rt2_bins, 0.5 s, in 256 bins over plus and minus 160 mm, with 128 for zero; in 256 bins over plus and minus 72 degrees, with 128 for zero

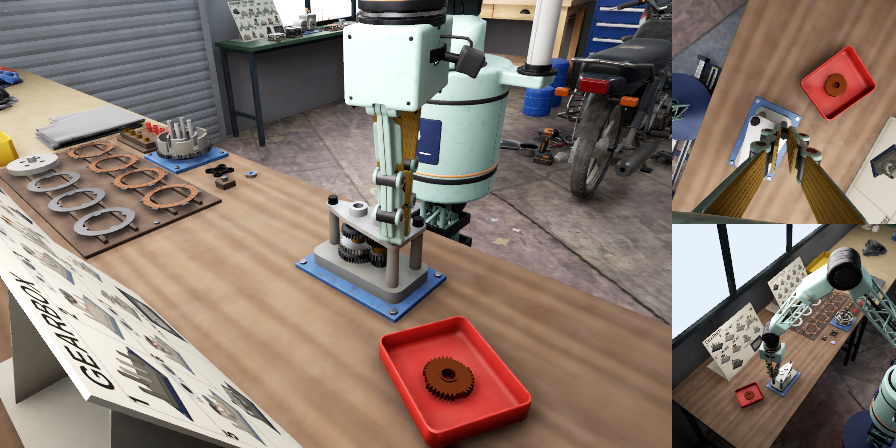R 670 331 949, 0 0 -100, 96 29 0, 12. Base. Camera 1080 635 1245, -61 -61 -50, -69 72 -3

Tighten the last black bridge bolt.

0 128 128 128 129 129 49 255 128 128 128
